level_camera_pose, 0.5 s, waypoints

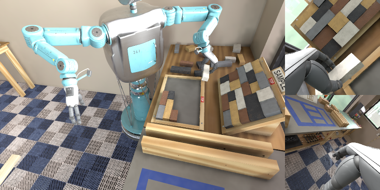R -350 551 519, 0 100 0, 7 0 -100, 96, tips 15 -12 123, 21 106 124, 4 106 125. L 353 630 886, -18 98 5, -93 -19 31, 31, tips 15 -24 124, 21 -69 125, 4 -70 125. Base. Camera 715, -7 67 74, 100 10 0
R413638380500600500507500400096t500500500i500500500m500500500 L588657471482598505407481531031t500500500i500500500m500500500 B500500500

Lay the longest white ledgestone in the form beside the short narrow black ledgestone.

R412638380500600500507500400096 L553657435469595509410468528016t502473492i499517495m500510497
